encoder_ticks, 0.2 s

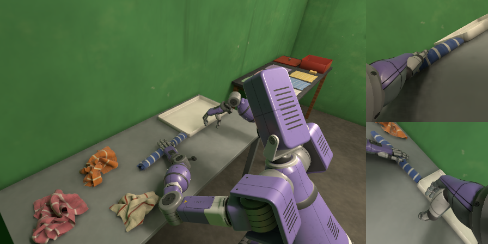R joints 78 54 -26 98 65 -82 4, 575 -305 953, 0 0 -100, 94 35 0, 54, tips 15 12 124, 21 81 125, 4 81 125, -12 81 122. L joints 89 22 -81 83 0 -41 81, 665 -37 812, 42 -26 -87, -86 20 -48, 30, tips 56 -104 75, 27 -143 97, 5 -153 102, -17 -144 98. Torso joints 371. Base. Camera 5 653 1702, 53 -64 -56, -75 -66 5
2933,2664,1757,3164,2789,1119,2090,54,15,12,124,21,81,125,4,81,125,-12,81,122,3062,2298,1124,2988,2048,1581,2971,30,56,-104,75,27,-143,97,5,-153,102,-17,-144,98,371,0,0,2048

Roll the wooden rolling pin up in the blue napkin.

2933,2664,1757,3164,2790,1119,2089,54,15,12,124,21,81,125,4,81,125,-12,81,122,3067,2285,1126,2951,2054,1604,2965,30,56,-103,75,27,-143,98,5,-153,102,-17,-144,97,371,0,0,2048
